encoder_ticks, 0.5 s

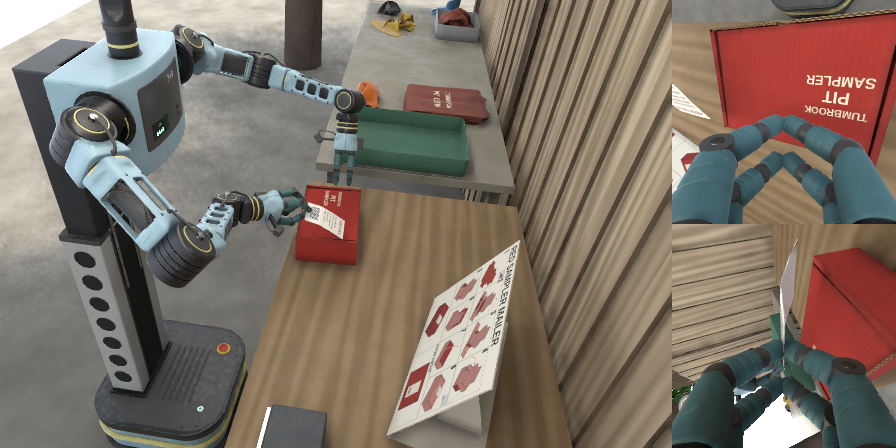R joints 58 30 -111 115 -35 -55 -67, 426 72 966, 73 62 -28, -34 -2 -94, 0, tips 19 -5 130, 19 5 130, -19 3 130, -19 -6 130. L joints 45 53 -50 87 87 -78 -64, 507 242 951, 3 -43 -90, -6 90 -43, 0, tips 18 6 131, 19 -7 131, -19 -7 131, -19 6 131. Torso joints 794. Base. Camera 612 -991 1770, -7 78 -62, 99 14 6
2712,2385,780,3353,1644,1424,1283,0,19,-5,130,19,5,130,-19,3,130,-19,-6,130,2554,2646,1483,3039,3033,1160,1325,0,18,6,131,19,-7,131,-19,-7,131,-19,6,131,794,0,0,2048

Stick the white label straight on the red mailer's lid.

2659,2117,818,3132,1714,1389,1243,0,19,17,116,19,-29,104,-19,-29,104,-19,27,105,2555,2645,1483,3041,3033,1160,1327,0,18,4,129,19,-3,129,-19,-3,129,-19,1,129,794,0,0,2048
